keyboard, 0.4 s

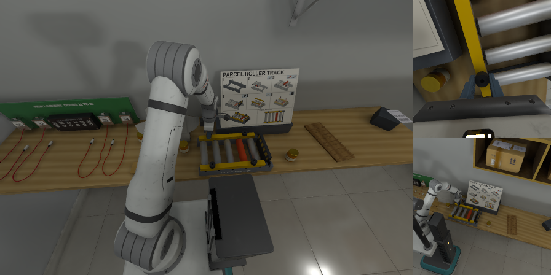R 12 657 565, 0 100 0, -7 0 -100, 28. Base. Head -95 50. Camera 746, 0 77 64, 100 0 0

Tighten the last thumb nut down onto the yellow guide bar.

> e48 x5
